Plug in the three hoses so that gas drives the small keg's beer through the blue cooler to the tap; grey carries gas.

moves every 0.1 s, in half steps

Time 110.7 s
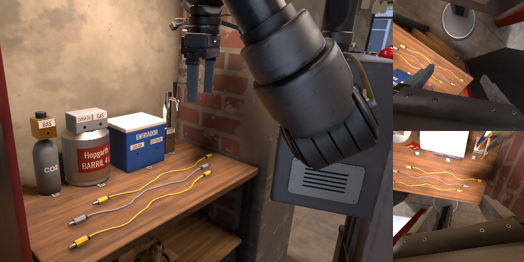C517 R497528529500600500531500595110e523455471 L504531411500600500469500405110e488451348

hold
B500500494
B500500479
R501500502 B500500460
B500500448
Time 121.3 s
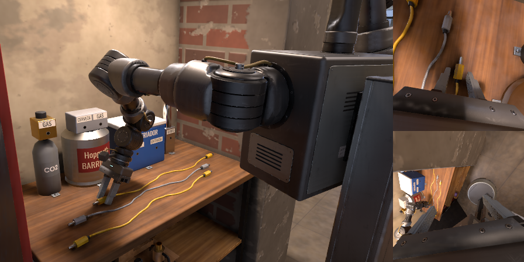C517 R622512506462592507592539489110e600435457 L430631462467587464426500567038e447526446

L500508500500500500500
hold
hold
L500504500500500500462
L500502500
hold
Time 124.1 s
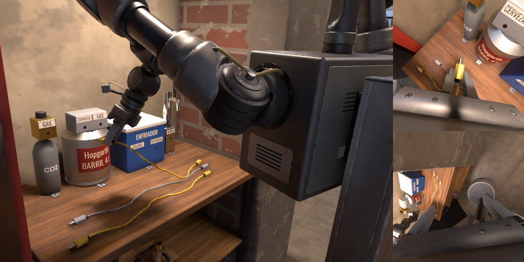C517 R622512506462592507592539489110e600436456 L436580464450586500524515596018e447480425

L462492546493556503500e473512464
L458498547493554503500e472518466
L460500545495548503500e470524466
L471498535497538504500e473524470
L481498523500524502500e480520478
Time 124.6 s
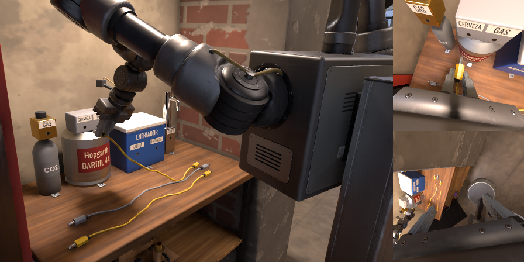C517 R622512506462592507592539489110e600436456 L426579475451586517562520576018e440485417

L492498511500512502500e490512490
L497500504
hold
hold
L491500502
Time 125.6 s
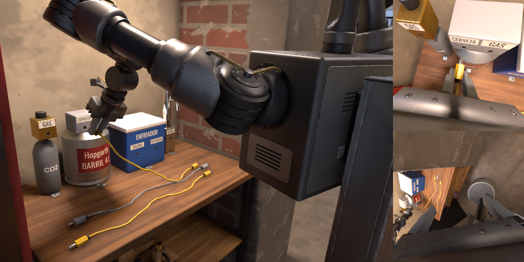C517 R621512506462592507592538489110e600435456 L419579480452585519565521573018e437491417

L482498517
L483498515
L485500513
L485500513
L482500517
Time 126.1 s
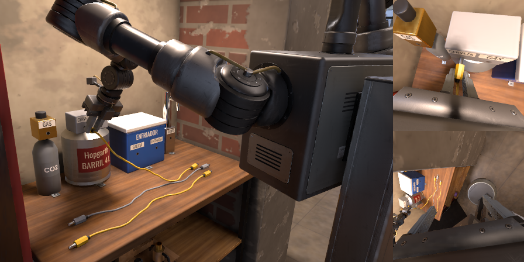C517 R622512506462592507592539489110e600435456 L415579484452585519565521573018e437492418

L478500520502502500500e496516507
L475500524e493522505
L471502525504502503500e493522505
L468504528e498514508
L465504534505500505500e500512510
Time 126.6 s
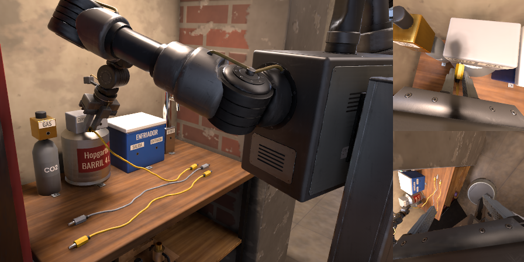C517 R623512505462592508591539489110e600435456 L413579486453586519567521572018e436496419

L467504532
R490502510 L472504527
L482502517505500505500
L495500507504500503500
L502500500
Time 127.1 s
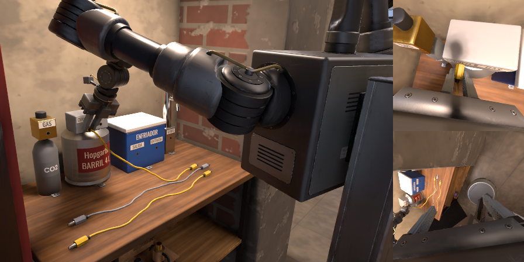C517 R622512505462592508592539489110e600435457 L412579486452586518566521572018e436496420

L507500497
R500500500 L507500495
hold
hold
hold
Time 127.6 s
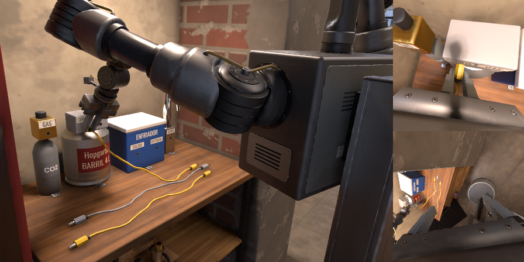C517 R621512506462592507592538489110e600435457 L412579486451585519566521572018e436496419

L509498498500500500510
hold
hold
hold
L503496496500500500514
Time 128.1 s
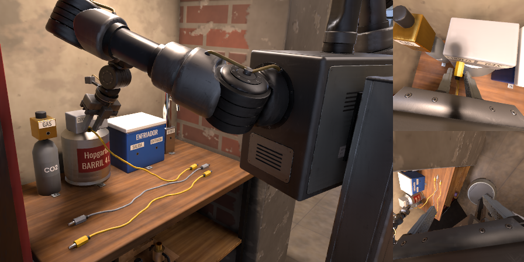C517 R622512506462592507592539489110e600435456 L414578486451585519566521573028e436495418

L508486491
L520470480500498498500
L536450464500496498500
L540452451502484498500e514452480
L536472442502464498500e525446497
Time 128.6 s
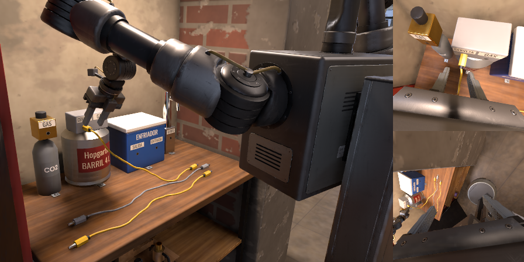C517 R622512506462592507592538489110e600435456 L419570479451586518562520576042e437489414

L525500444503450496500e531452516
L516518450505444495500e522474523
L509528455505444495500e510496522
L507532453505444495500e510498522
L507532453507444497500e512498523
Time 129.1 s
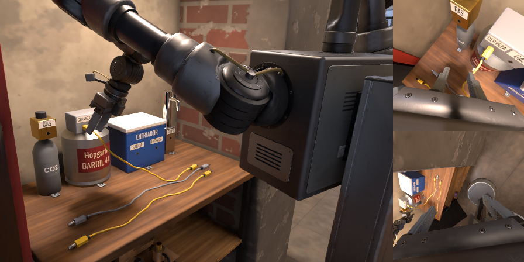C517 R622512506462592507592539489110e600435456 L424574466451587499523514596042e441483418

L507532453506444499500e506506520
L509536455506444499500e497520516
L509544455506444499500e491528513
L507552456506444499500
L507562454506446501500
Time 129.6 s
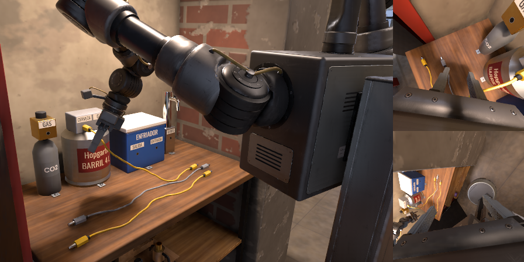C517 R622512506462592507592539489110e600436456 L426584455456588481474508596042e441488422

L507576454508446502500
L509590457507448504500
L508596461505450503500
L507594467504456503500
L505576473504466503500e490552508
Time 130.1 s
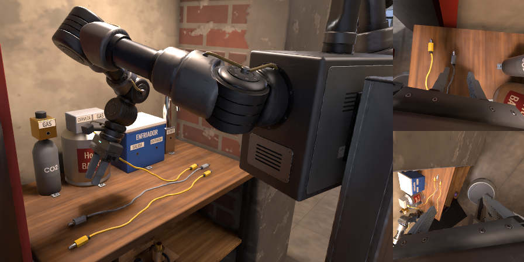C517 R622512506462592507592539489110e600435456 L428606444465588468435502576042e436505425

L504554480504478503500
L504528491502488500500
L503512495
L500502498500498500500
L500500500
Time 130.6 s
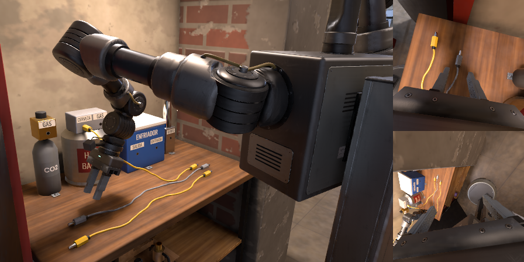C517 R622512506462592507592539489110e600436456 L428614441468588465427500568042e435510426

hold
hold
hold
L497508495500500500496
L492520490
L485540483500502500500
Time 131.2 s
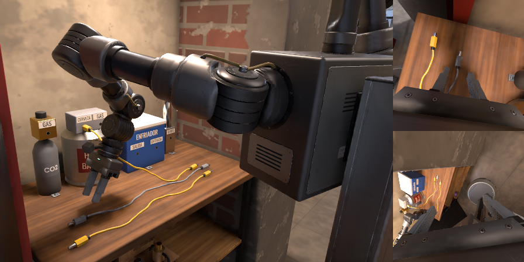C517 R622512506462592507592539489110e600436456 L427617440468588465427500568042e435512426

L480552478
L476556475
L480550480502500500500
L485540483e488536479
R502500500 L490528488e491532484
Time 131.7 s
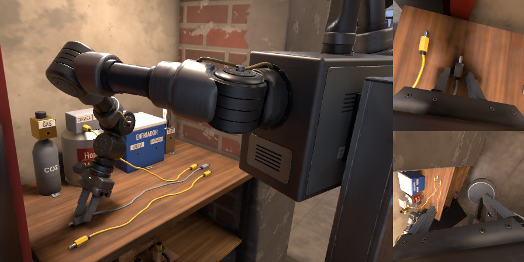C517 R622512506462592507592539489110e600436456 L422629435468588466427500569038e432521422

L495518493e493520486
L496512497
hold
hold
L502500502500500500462
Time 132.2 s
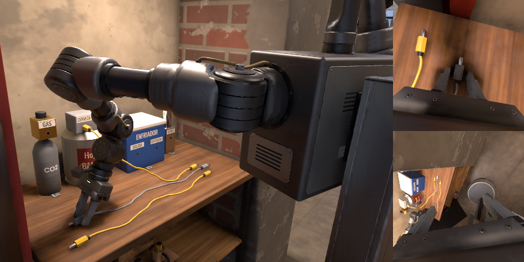C517 R622512506462592507592539489110e600435456 L422631434468588466427500569038e431524421

hold
hold
hold
L500502498
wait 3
L500488498
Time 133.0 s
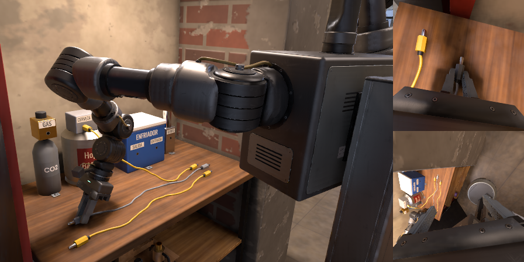C517 R622512506462592507592539489110e600436456 L422631435468588466427500569018e431524421

L500470498
L498442502500504500500
L495422505498510498500
L489410512495526495500
L484410519489540494500e505432487
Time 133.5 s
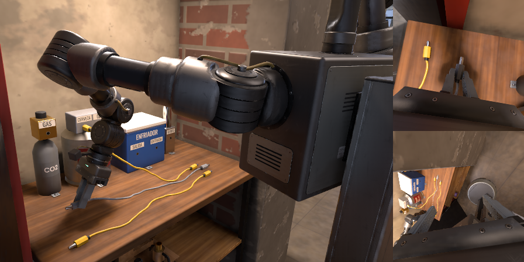C517 R622512506462592507592539489110e600436456 L421616436467589468433502575018e430514417

L479426524487548493500e509440496
L478444526485550493500e510454502
L476456526485552493500e508464500
L476458526487554495500
L476460526486554497500
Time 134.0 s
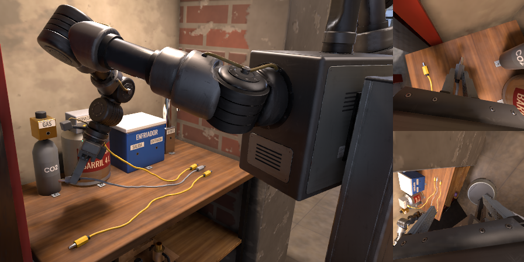C517 R622512506462592507592539489110e600435456 L415602442459587474473515595018e433502416

L478458526484554499500
L478458526484552499500
L478458526485552501500
L476458526485554503500
L476458526485554503500e507470487
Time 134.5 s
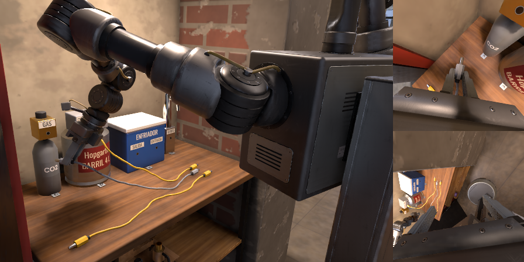C517 R622512506462592507592539489110e600435456 L409590449448584485523530593018e435494414

L478458526485554505500e507468485
L478458526487552506500e506470481
L479460524488550508500
L482464521491544506500
L487476516493532505500
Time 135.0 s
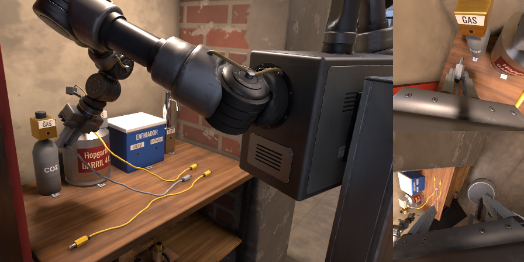C517 R622512506462592507592539489110e600435456 L404581455441580499554541574018e435489409

L490484510495522505500e493502482
L495492505
hold
L500500500500500500500
hold
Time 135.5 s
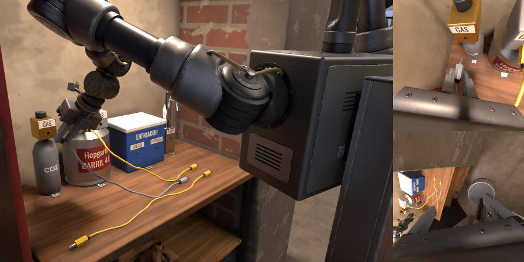C517 R622512506462592507592539489110e600435457 L403579457439579503560544567018e434489407

hold
L493500505500502500500
L485500511
L478498518
L477498522e497514505
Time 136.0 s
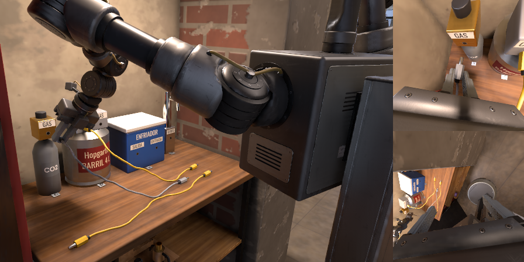C517 R622512506462592507592539489110e600435457 L399578459439579503561544567018e434490407

L477500522e493520505
L478500518e493520505
L480498516
L483500515
L485500515
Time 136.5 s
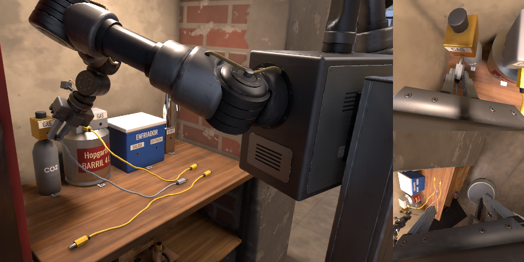C517 R622512506462592507592539489110e600435456 L394579463439579503561544567018e433493409

L485500515
L484500517
L480500518500502500500e498514510
L475500524502502502500e496520509
L470502529504502503500e495522507
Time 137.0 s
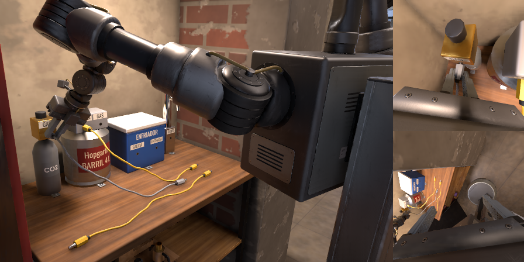C517 R622512505462592508592539489110e600435456 L391579466440580503561544566018e433496411

L470502529
L465504534505502505500
R490502508 L464504536
L470504529
L484502517505502505500
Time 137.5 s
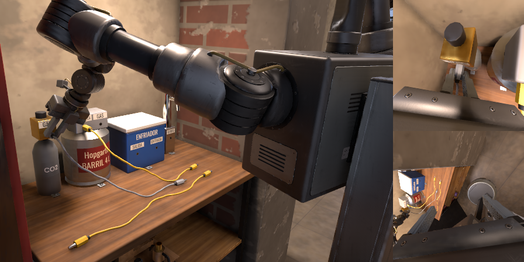C517 R623512505462592508591539489110e600435456 L390579467440580502561544566018e433498413

L495500507504502503500
L504500501
L509500498
R500500502 L509500496
hold
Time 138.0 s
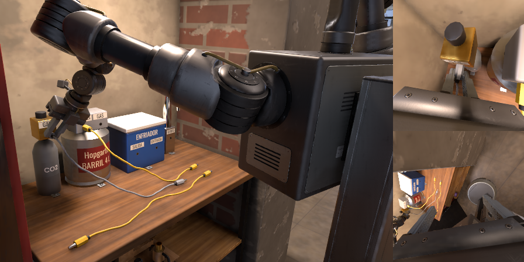C517 R621512506462592507592538489110e600435457 L390579467439579503560544567018e432497411

hold
R504500499
L509498496
L509498496500502498510
hold
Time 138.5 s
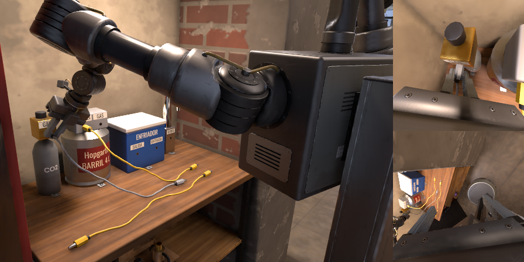C517 R621512506462592507592538489110e600435456 L390579467439579503560544566018e432497411

hold
hold
hold
L500502502
L504496501498500500514
